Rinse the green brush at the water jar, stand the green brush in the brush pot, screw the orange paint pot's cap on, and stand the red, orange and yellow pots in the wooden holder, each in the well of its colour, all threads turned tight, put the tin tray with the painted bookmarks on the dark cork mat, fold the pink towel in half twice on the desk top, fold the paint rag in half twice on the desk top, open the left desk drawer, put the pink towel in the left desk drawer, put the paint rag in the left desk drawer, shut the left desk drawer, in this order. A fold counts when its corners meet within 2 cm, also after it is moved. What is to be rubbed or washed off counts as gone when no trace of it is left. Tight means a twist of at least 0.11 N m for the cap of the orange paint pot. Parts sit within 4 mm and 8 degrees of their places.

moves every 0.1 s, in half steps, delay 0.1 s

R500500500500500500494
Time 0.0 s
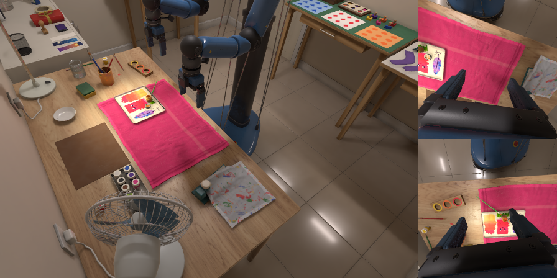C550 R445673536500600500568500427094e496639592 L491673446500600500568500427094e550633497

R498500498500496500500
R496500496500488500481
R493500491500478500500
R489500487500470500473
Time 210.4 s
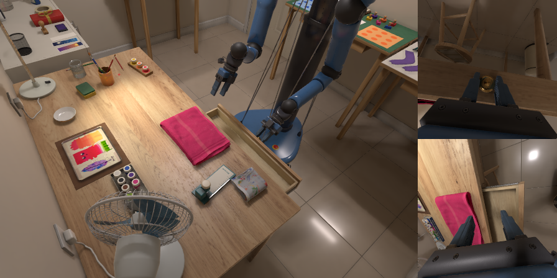C550 R521706495464589473572545553058e574690575 L576749457438564454559500419034e673689531

L523500520
L521500518
L517500515
L513500513
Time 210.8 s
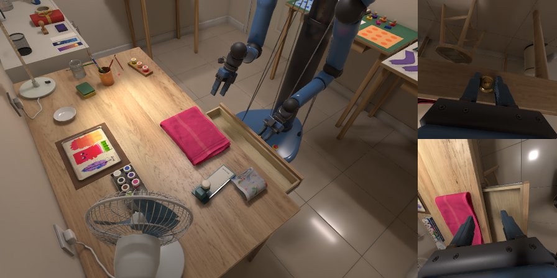C550 R521706495463589473572545553058e574690575 L579749459438564454559500419034e675688533

hold
hold
L519500515
L527500520
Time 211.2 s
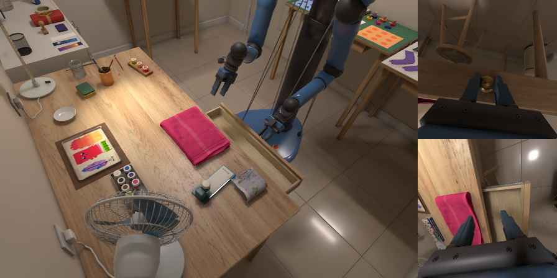C550 R521706495464589473572545553058e574690575 L579749459438564454559500419034e675688533

L534500527
L540500531
L544500533
L544500533
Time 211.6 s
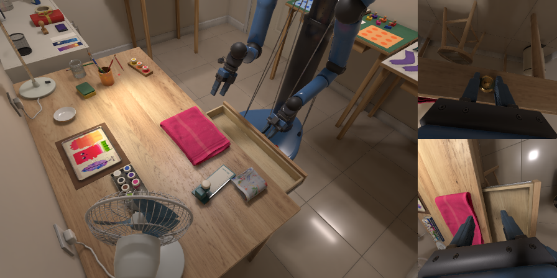C550 R521706495464589473572545553058e574690575 L585749463438563455559500419034e679685537

L542502533
L542502531
L538502529
L534502527
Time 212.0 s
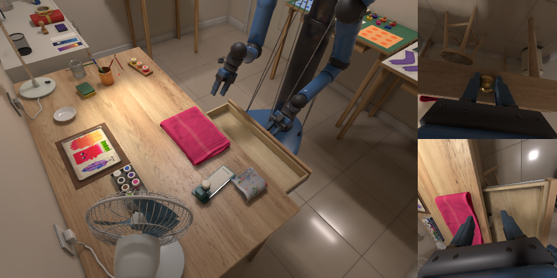C550 R521706495464589473572545553058e574690575 L592749469437563454559500419034e685681543

L528502522
L523502518
hold
hold
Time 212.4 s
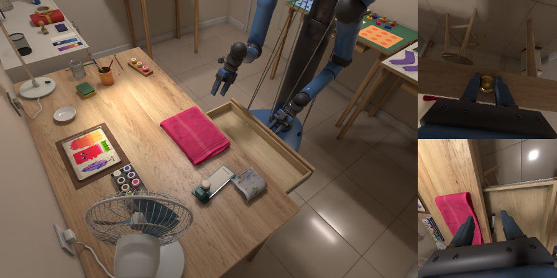C550 R521706495463589473572545553058e574690575 L595749470437563454559500419034e687679545

hold
L519502515
L527502522
L534502527
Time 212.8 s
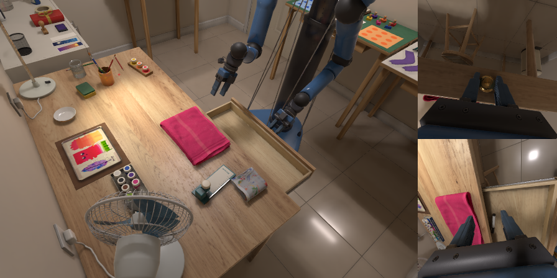C550 R521706495464589473572545553058e574690575 L596749471437563454559500419034e687679545

L536502527
L534502527
L530502524
L527502520
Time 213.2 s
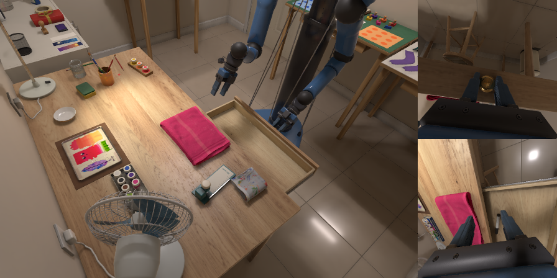C550 R521706495463589473572545553058e574690575 L601749475437563454559500419034e690676550

L523502518
hold
hold
hold
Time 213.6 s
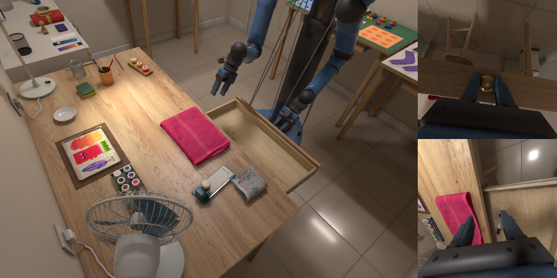C550 R521706495463589473572545553058e574690575 L603749476437563454559500419034e690674552

L517502515504498494500
L525502520507498488500
L530502524509500487500
L534502527511500485500
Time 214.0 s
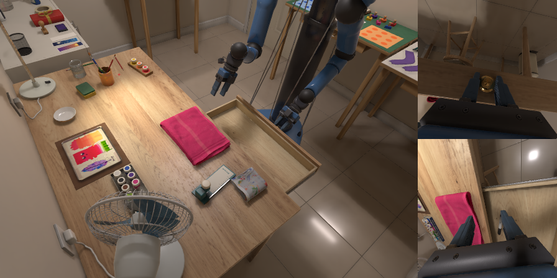C550 R521706494463589473572545553058e574690574 L605749478441568457559500419034e692673552

L536502527511500485500
L534502527509498487500
L528502522507498488500
L523502518
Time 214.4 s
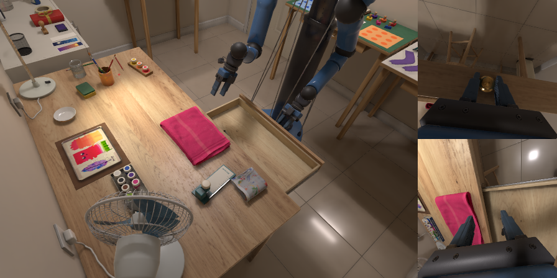C550 R521706494464589473572545553058e574690575 L609749481446574460559500419034e692671555

L517502515504500494500
hold
hold
hold
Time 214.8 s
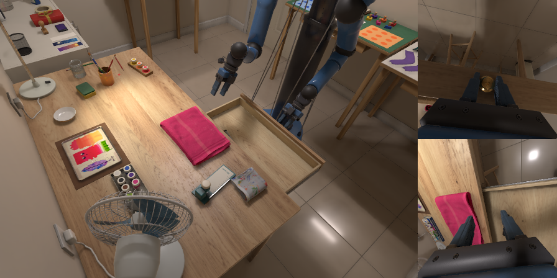C550 R521706495463589473572545553058e574690575 L610749482447575461559500419034e692670556

L506502506500500498500
L500502502500500500521
L500500502
hold
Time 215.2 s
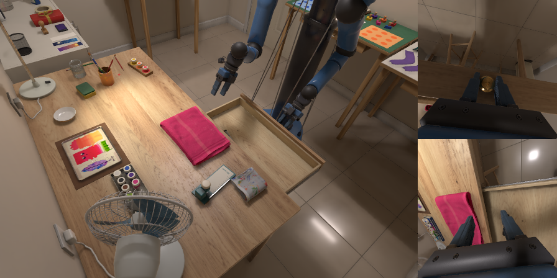C550 R522706495463589473572545553058e574690575 L610749481447575461559500419034e692671555

hold
hold
hold
L500500500
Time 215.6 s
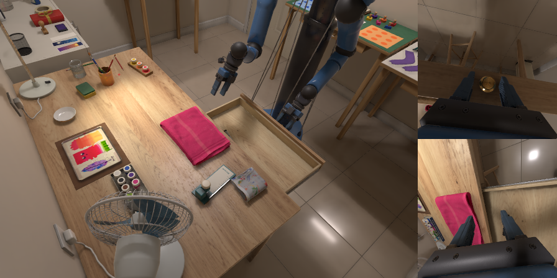C550 R521706495463589473572545553058e574690575 L610750482447575461559500419055e692671555

hold
hold
hold
R494500496500500498500 L502478500500500498500
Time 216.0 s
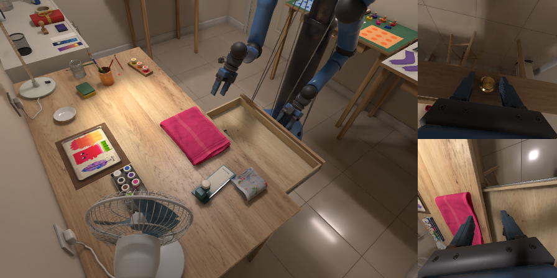C550 R521706495463589473572545553058e574690575 L610750482447575461559500419055e693671555

R489500489502500496503 L502454502500502496507
R479500480504500494500 L502432502497508492500
R474502474507500492504 L498418498493514487510
R474504474507500492500 L490424493489520485500
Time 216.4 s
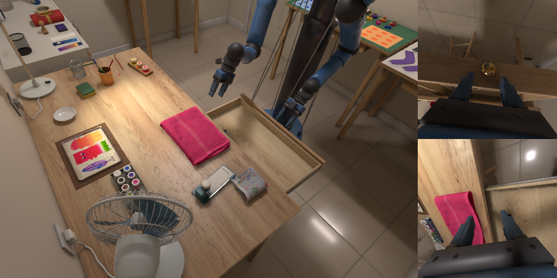C550 R518706492467591475573542554060e571688571 L610738482449577462556496417064e696668556

R477502478505500492500 L485442489485526485503
R481502483504500494500 L481456485485528487500
R481502483504500494503 L477464484485528487500
R481502483502500494500 L475470484483526487500
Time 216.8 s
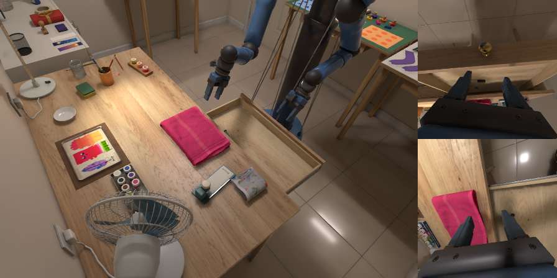C550 R513707487471594479575535556065e566684564 L607726479450579463537481409068e696669554

R483502483502500494500 L473476482483526487505
R485504483504500496500 L469478480485528487500
R485504485504500496503 L465480479485528487500
R485504485504500494500 L462482477485526487500
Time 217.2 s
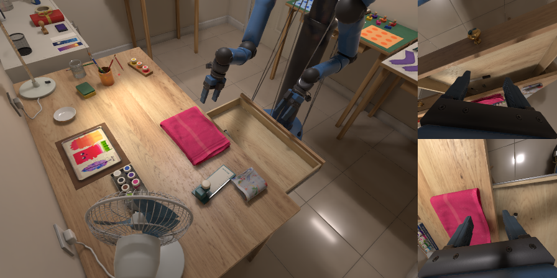C550 R510708483475595482577531556068e562681559 L601720475451579464515467407073e693675547

R485502485502500494500 L460482477485526485504
R485504485502500496500 L460486477485528485500
R485506487502500496500 L458488477485528487500
R485506487502500496500 L454490477485528487500
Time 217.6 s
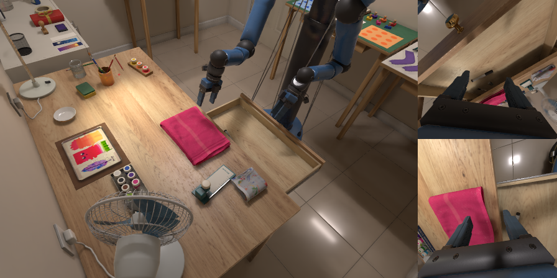C550 R506709479479597485578526557068e558676553 L590717470452580465488454412077e682685536

R487508487504500494503 L452494474485526487505
R485510485504500494500 L450498474485526487500
R483514485504500496500 L444500476485528487500
R485514485502500496500 L438500475485528487500
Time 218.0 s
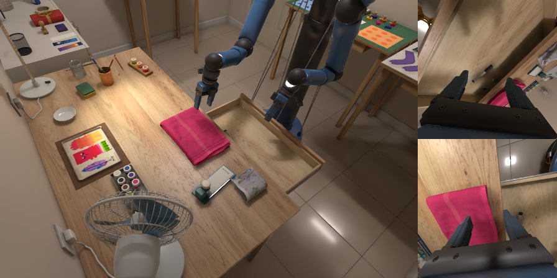C550 R503711476483598487579521558068e555673550 L580716465453581465468448421082e674689529

R485514485502500496504 L436504475485528487505
R485516485502500496500 L431506477485528489500
R487514487502500494505 L429508477485528489500
R489514489502500496500 L433508479487524489500
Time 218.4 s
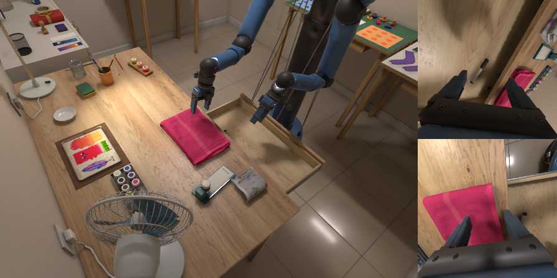C550 R499714473486598490579517558073e551668546 L565717459454582466447443437087e660693519

R491512489502500496500 L439508482489520491503
R493508491502500498500 L455508489490516493500
R496506496 L471504492494510496500
R498502498500500500500 L484502495496506500500
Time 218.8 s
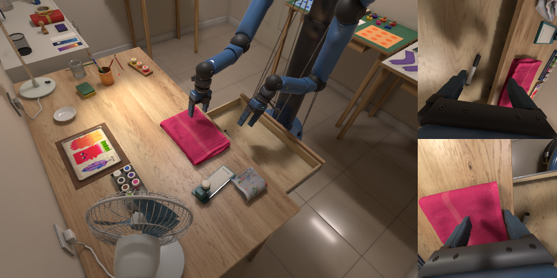C550 R497717471488599492580514558073e548663543 L554719456454582466435443450090e649694512

hold
L500500502500500500500
R500500502
hold
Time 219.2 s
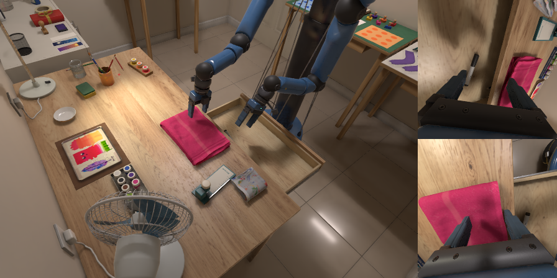C550 R497717471489599491580514558073e548663542 L552720455454582465434442452090e647694511

hold
R502508500502500498505
R506516500
R504520500
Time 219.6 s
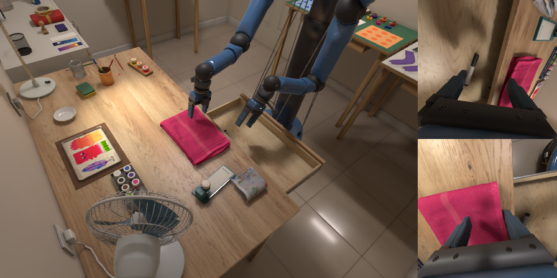C550 R497719471489599492580513559073e548663542 L552720455454582465434442451090e647694511

R502524502
R500524502
R500520500
R500514498
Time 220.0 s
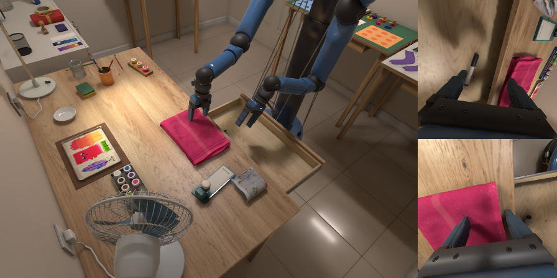C550 R498724471489599492580513559078e548663542 L552720455454582465434442451090e647694511

R500512500
R500508500
R500506500
hold
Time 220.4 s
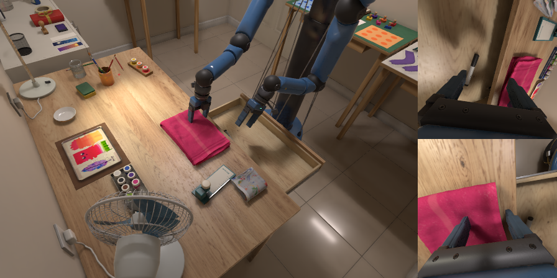C550 R498726471489599492580513559078e548662542 L552720455454582465434442451090e647694511

hold
R498502500500500500496
R496502498
R494502496500500500496
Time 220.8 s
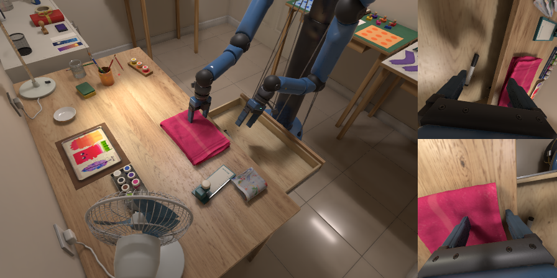C550 R497726471489599492580514558078e548662542 L552720455454582465434442451090e647694511

R494500496498500502500
R494502496498500502496
R494502496498500502500
R494500498498500502496
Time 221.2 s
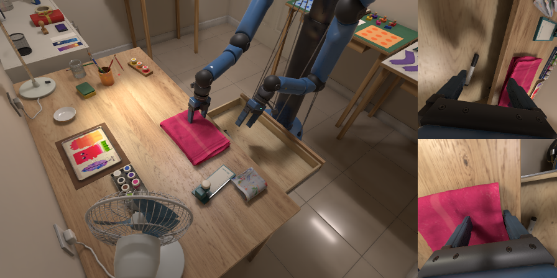C550 R496726470487599491580516558070e548662542 L552720455454582465434442451090e647694511

R494502498498500502500
R492502495500500502496
R492500495498500504500
R494500496498500504496
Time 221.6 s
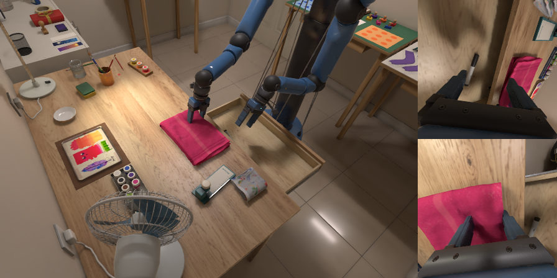C550 R495726469485598489579518558062e547662542 L552720455454582465434442451090e647694511

R494502496498500504500
R494500496498500504496
R494500496496500504500
R494502496496500504496
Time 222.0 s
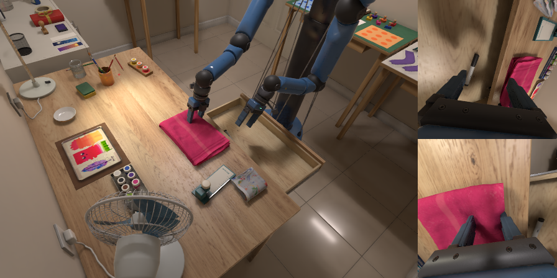C550 R494726468482598487579522558054e548662542 L552720455454582465434442451090e647694511

R494500496496500506500
R494500496495500508496
R494500496495500508500
R496500498496500506496
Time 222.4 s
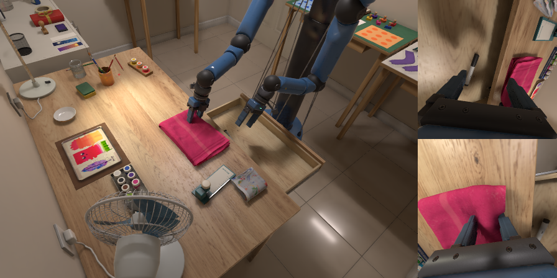C550 R492726467478596484577528557046e549664543 L552720456454582465434442451090e647694511

hold
R500502500500500500496
hold
R500500500500500500496
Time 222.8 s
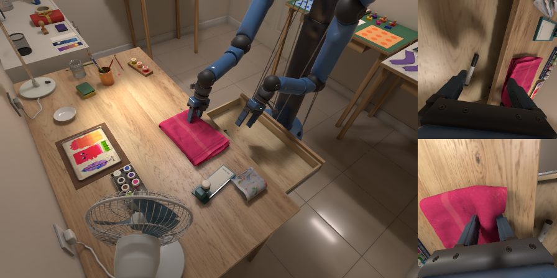C550 R492726467476596483577529557039e550665544 L552720455454582465434442451090e647694511

hold
R500502500500500500496
hold
R500500500500500500496
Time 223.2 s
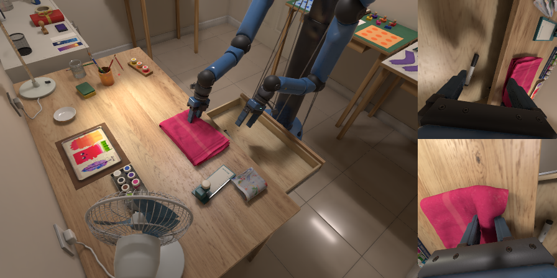C550 R492726467476596483577530557032e550665544 L552720455454582465434442451090e647694511

hold
R500502500500500500496
hold
R502502502500500498496
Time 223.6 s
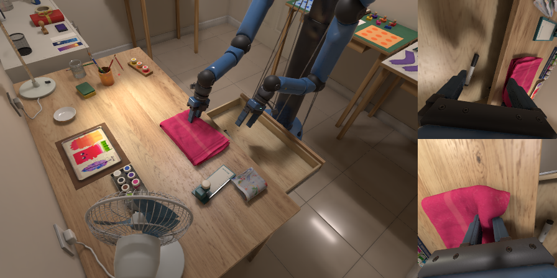C550 R492726467476595482577530556026e550665544 L552720455454582465434442451090e647694511

hold
R500502500500500500496
R500502500
R502502502502500500496
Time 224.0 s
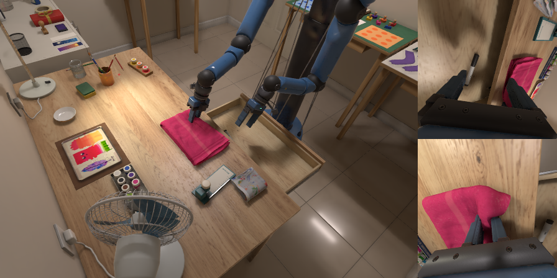C550 R492725467476595482577530556021e550666544 L552720455454582465434442451090e647694511

hold
R500502500500500498496
hold
R500504500500500500496
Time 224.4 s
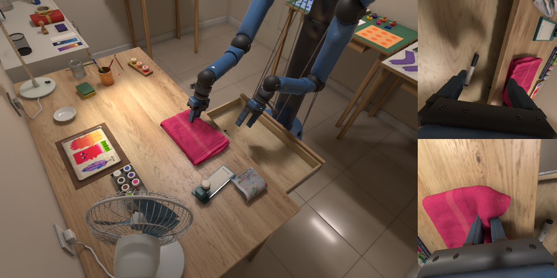C550 R492725467476595482577530556019e550665544 L552720455454582465434442451090e647694511

hold
R502502502502500500505
hold
R500504500
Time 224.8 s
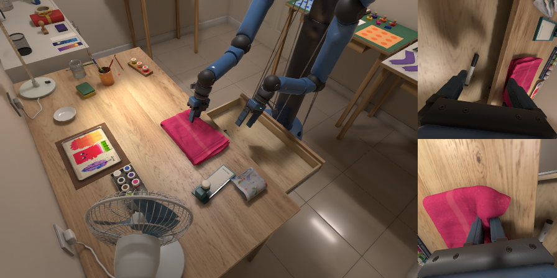C550 R492725467476595482577530557018e550665544 L552720455454582465434442451090e647694511

R500504500500500498500
hold
hold
R499498510 L494500504
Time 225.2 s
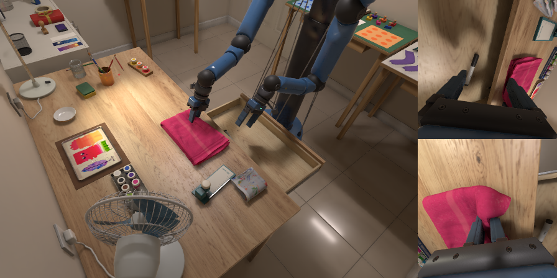C550 R492725467476596482577530556018e550665544 L552720456454582465434442451090e647694511

R501492520 L487502511
R499492536 L481502517
R499492548 L476500520
R500494552500500500505 L478502521
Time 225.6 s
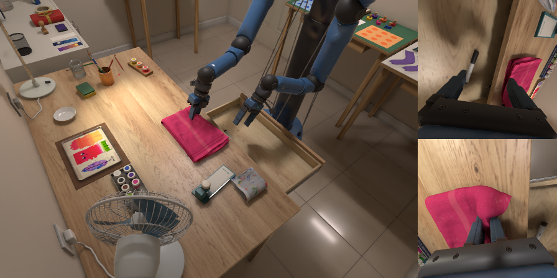C550 R492724472476596482577529557017e551669548 L549720458454582465434442451090e646694511

R500496550 L481502519
R498498550 L481502519
R498498550 L481502517
R500500550 L481502517
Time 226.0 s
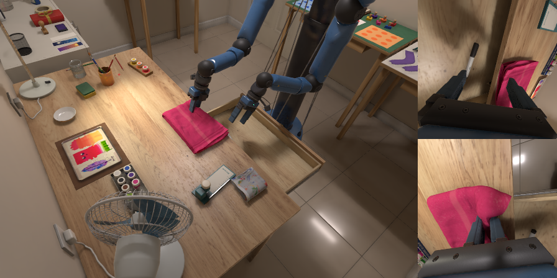C550 R492723485476596482577529557017e554678558 L544721463454582465434442451090e643694510

R500500550 L481502519
R499500544 L483502517
R499500538 L485500513
R500500528 L489500509
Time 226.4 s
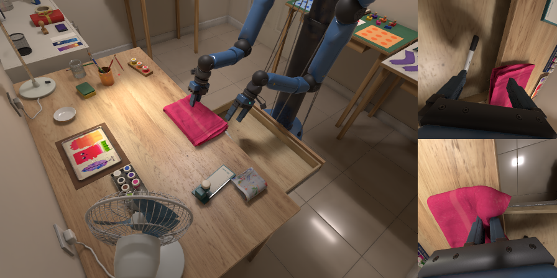C550 R492723494476596482577529556017e556681564 L540721466454582465434442451090e641694510

R501500518 L494500506
R499500510 L496500504
R500500506
hold
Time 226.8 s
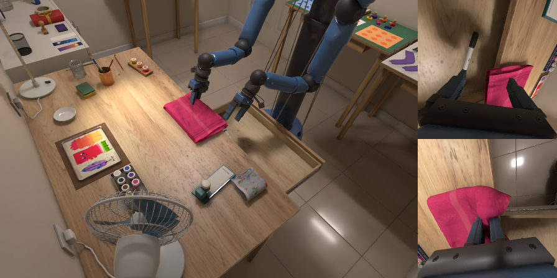C550 R492723498476596483577529557017e557683567 L539721467454582465434442451090e640694509

R500498500
hold
hold
L492506499496502506500
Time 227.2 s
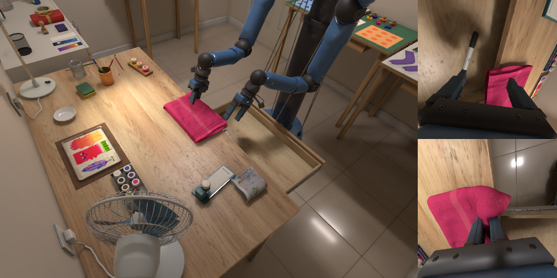C550 R492723498477596483577529557017e557683567 L539721467454582466434442451090e640694509

L484512499491502511500
L480512501491500513500
L478508498493500512500
L478508496493500510500
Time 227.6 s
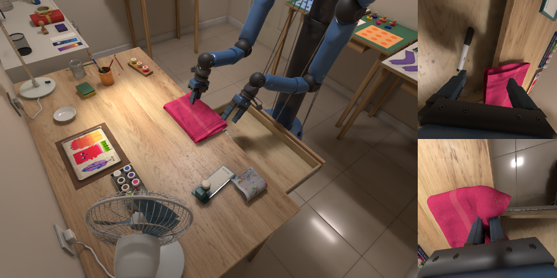C550 R492723498476596483577529557017e557683567 L535723467448576462439435455090e642694510

L476508496495500508500
L474508496496500506500
L472506494
L474506492
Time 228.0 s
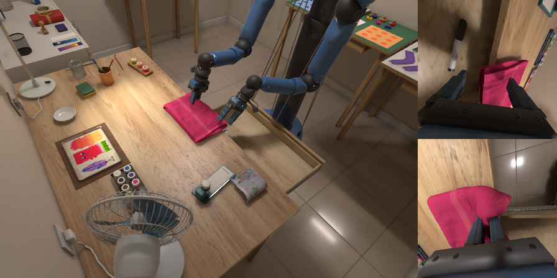C550 R492723498476596483577529557017e557683567 L530725466444572459442430458090e640694510

L478504492500500502496
L484502493
L490500493
L492500493
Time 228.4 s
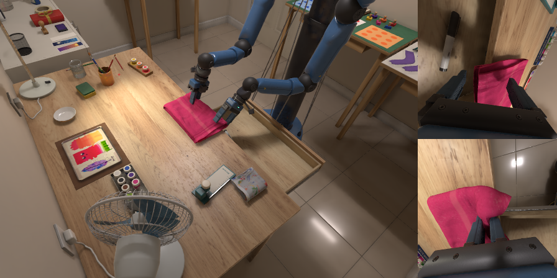C550 R492723498477596483577529557017e557683567 L525726464443571459443430458090e636693509

L494500496498500500496
L496498498498500500496
L500498500500500500496
L502500502500500500496
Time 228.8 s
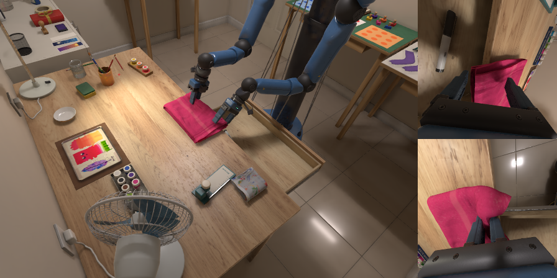C550 R492723498476596483577529557017e557683567 L524726463443571458443429458080e634693508

L500500500500500500496
L500500500500500500496
L500498500500500500496
L500500500500500500496
